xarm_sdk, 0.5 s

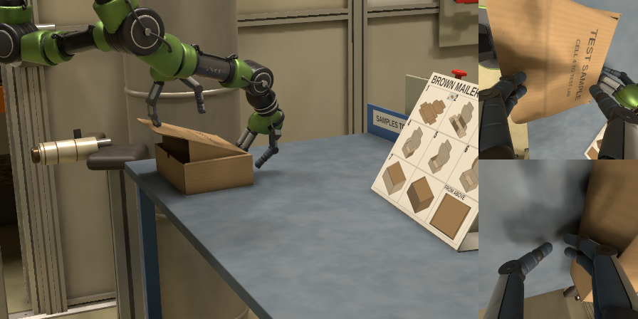R 579 -31 31, -22 28 -94, -98 -8 21, 17, tips 0 -17 145, 12 17 147, -12 16 146. L 394 -14 172, 16 -1 -99, 99 -2 16, 98, tips 0 58 146, 12 -57 147, -12 -57 146. Base. Camera -191 -1828 536, 37 90 -25, 92 -39 -4
right.set_servo_cartesian([578.8, -30.6, 31.0, 167.5, 16.6, -89.2])
right.set_gripper_position(114)
right.move_thumb(0.0, -17.5, 145.1)
right.move_index(11.5, 16.7, 146.7)
right.move_middle(-11.5, 16.4, 146.4)
left.set_servo_cartesian([394.4, -13.5, 171.9, 170.8, 0.3, 88.9])
left.set_gripper_position(662)
left.move_thumb(0.0, 58.5, 145.7)
left.move_index(11.5, -56.5, 147.3)
left.move_middle(-11.5, -57.3, 146.4)
base.move(0.0, 0.0, 0.0)

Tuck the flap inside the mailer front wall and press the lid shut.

right.set_servo_cartesian([578.9, -30.6, 31.1, 167.6, 16.6, -89.2])
right.move_thumb(0.0, -17.6, 145.1)
right.move_index(11.5, 16.2, 146.7)
right.move_middle(-11.5, 16.5, 146.4)
left.set_servo_cartesian([383.8, -13.7, 151.7, 173.5, 0.1, 88.9])
left.set_gripper_position(667)
left.move_thumb(0.0, 58.3, 145.7)
left.move_index(11.5, -57.9, 147.0)
left.move_middle(-11.5, -57.3, 146.5)
base.move(0.0, 0.1, 0.0)
